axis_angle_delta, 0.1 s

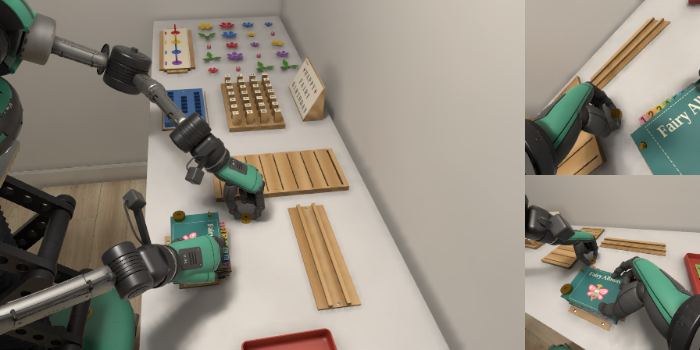R 459 -189 59, -8 67 -74, 99 12 0, 38, tips 18 11 125, 16 84 125, 6 44 72, -10 41 65, -22 39 58. L 560 -54 15, 0 -1 -100, -99 12 0, 7, tips 15 -32 124, 16 -65 125, 6 -44 66, -9 -40 58, -21 -40 53. Base. Camera 502 -804 719, 10 78 -62, 99 -11 2

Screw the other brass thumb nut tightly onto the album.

right position: 0.0 -0.1 -0.4; rotation: -0.56 0.83 0.06 0.4; thumb: -0.3 0.0 0.0; index: -0.1 0.0 0.0; middle: 0.0 0.0 0.0; ring: 0.0 0.0 0.0; little: 0.1 0.0 -0.1
left position: -0.1 0.0 -0.5; rotation: 0.31 0.93 -0.16 0.7; gripper: 0.0; thumb: 0.1 -1.2 -0.3; index: 0.2 1.3 -0.3; middle: 0.0 0.0 -0.3; ring: 0.0 -0.1 -0.2; little: 0.0 -0.1 -0.2
